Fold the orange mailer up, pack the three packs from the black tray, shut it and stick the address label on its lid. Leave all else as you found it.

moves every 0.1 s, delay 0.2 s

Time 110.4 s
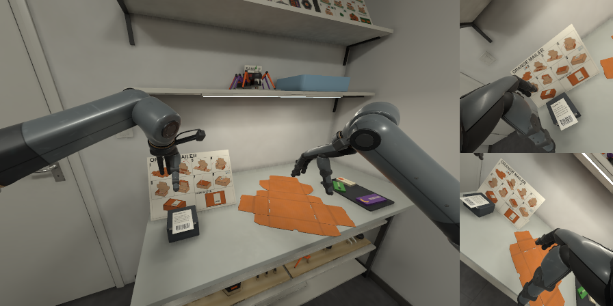C519 R562563356500600500461500592096t517487622i529606624m506607625r482607621e613575282 L454563359500600500539500408096t517513622i529394623m506393625r482393621e405534271 E477519

hold
Lt507496501i500497499m500499500
Lt537474501i501488494m500491498r500496499
Lt558444488i503473483m500475493r499487495
Lt552418468i504468476m500467487r497473485
Lt513411453i503476481m500469484r497470480
Lt485433461m500478484
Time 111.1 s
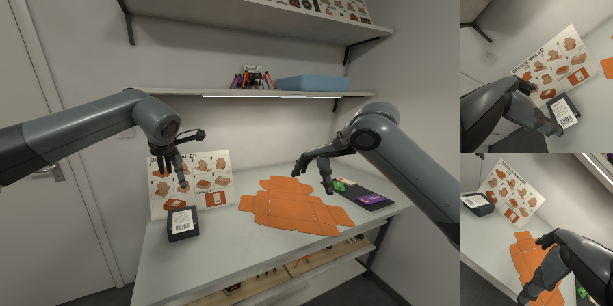C519 R562563356500600500461500592096t517487622i529606624m506607625r482607621e613575282 L454563359500600500539500408096t539501624i530388621m506388624r482391621e405534271 E477519

Li501494494r499489490
Li501493492m500494494r499495495
Lt492496499i501495493
Rt507504501i500503499m500501500 Lt498499500
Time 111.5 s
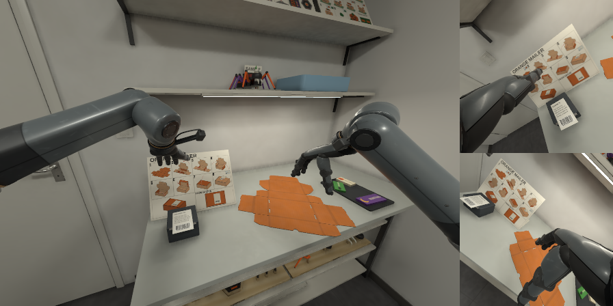C519 R562563356500600500461500592096t517487622i529606624m506607625r482607621e613575282 L454563359500600500539500408028t566401575i533363603m506350604r478359600e405534271 E477519

Rt537526501i501512494m500509498r500504499 Lt499499500i500500499m500500499
Rt558556488i503527483m500525493r499513495 Lt499500500
Rt552582468i504532476m500533487r497528485 Li500500499
Rt513590453i503525481m500531484r497531480 Li501496495
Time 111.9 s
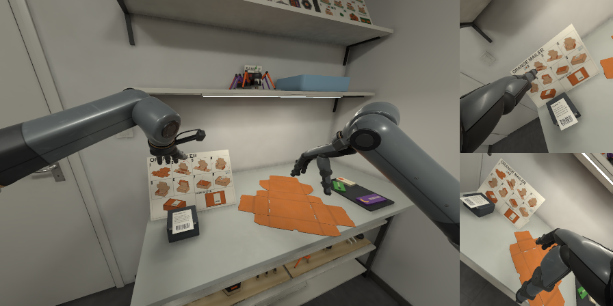C519 R562563356500600500461500592096t521490623i529607623m506608625r482607621e613575282 L454563359500600500539500408027t559397574i533360600m506347602r478356597e405534271 E477519

Rt485567461i502512488m500522484
Rt476536479i501505495r499510490
Ri500503496m500506494
Rt493504499i500503496r500503496
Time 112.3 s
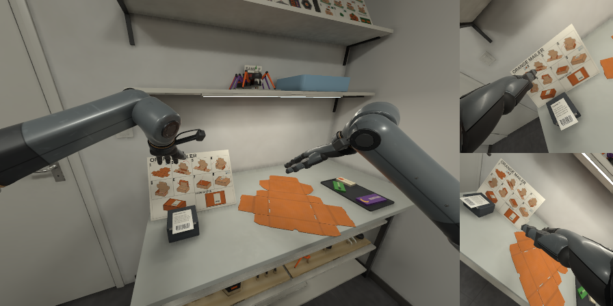C519 R562563356500600500461500592036t575590580i533639602m506647608r479640602e613575282 L454563359500600500539500408027t558397574i533361601m506347601r478356597e405534271 E477519

R500498500i500503496r500502498 L500498500
R500493500i500503496e500493500 L500493500e500493500
R500486500t500500499e500486500 L500486500e500485500
R500480499t501500500e500480500 L500480499e500480500
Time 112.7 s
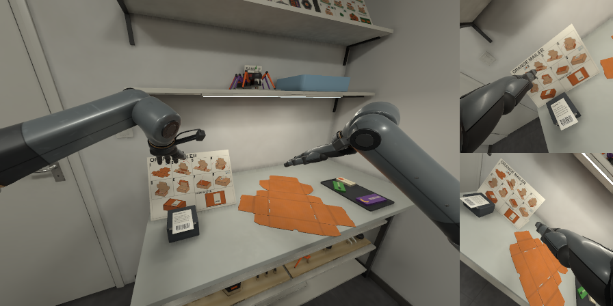C519 R562563356500600500461500592027t559603574i533640600m506653602r478644597e613575282 L454562359500600500539500408027t558397574i533360600m506347601r478356597e405534271 E477519

R500475499t499500500e500477501 L500475499e501478500
R500474499e500476502 L500474499e501477500
R500477500e500478501 L500477500e500479500
R500480500e500479500 L500480500e500480500
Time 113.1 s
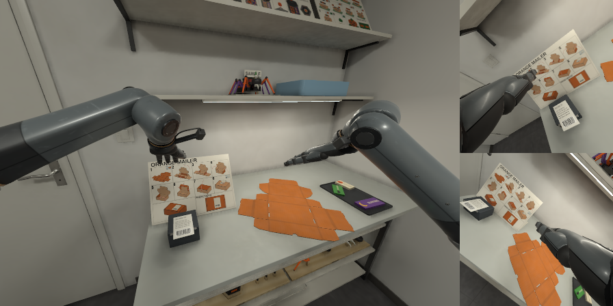C519 R562562356500600500461500592027t559603574i533640600m506653602r478644597e613573282 L454562359500600499539500408027t558397574i533360600m506347601r478356597e406533271 E477519

R500481500e500480500 L500481500e500480500
R500480500e500480500 L500480500e500480500
R500479500e500479500 L499479500e500480500
R499480500e500480500 L500480500e500481500
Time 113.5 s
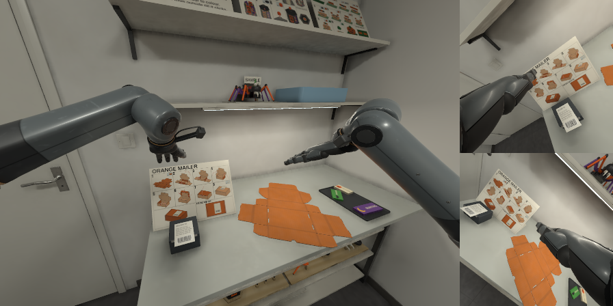C519 R562561356500600500461500592027t558603574i533640600m506653602r478644597e613574282 L454561359500600499539500408027t558397574i533360600m506347601r478356597e406534271 E477519

R499481500e500481500 L500481500e500481500
R500481500e500482500 L500481500e500481500
R500482499e500482500 L500482500e499481500
R500484499e500483498 L500484500e498481500
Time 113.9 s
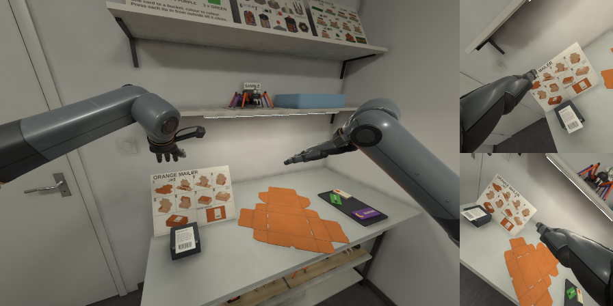C519 R561561356500600500461500592027t558603574i533640600m506653602r478644597e613573283 L454561359500600500539500408027t558397574i533360600m506347601r478356597e406534272 E477519

R500489500e500487498 L500489499e498485500
R500496500
hold
hold
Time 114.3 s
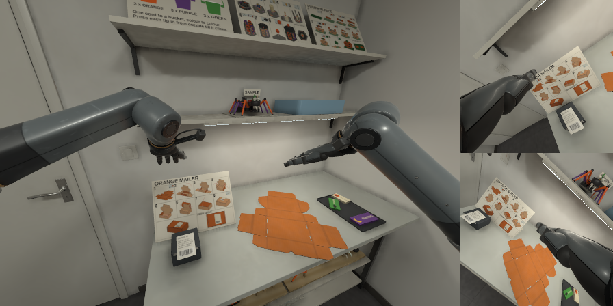C519 R561563356500600500461500592027t558603574i533640600m506653602r478644597e613574282 L454562359500600500539500408027t558397574i533360600m506347601r478356597e405534272 E477519

hold
hold
hold
L502501500500500499500
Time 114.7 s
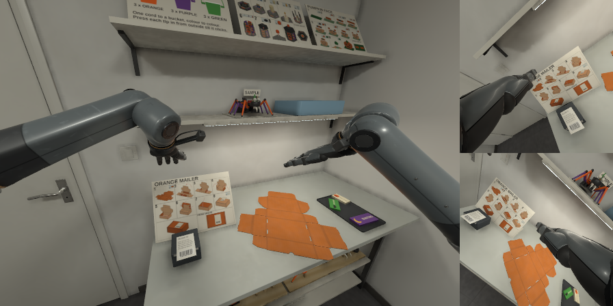C519 R562563356500600500461500592027t558603574i533640600m506653602r478644597e613575282 L454563359500600499539500408027t558397574i533360600m506347601r478356597e405535271 E477519

L505505500500501496500
L510510500499501493500
L516514500499502490500
L522517499499502486500
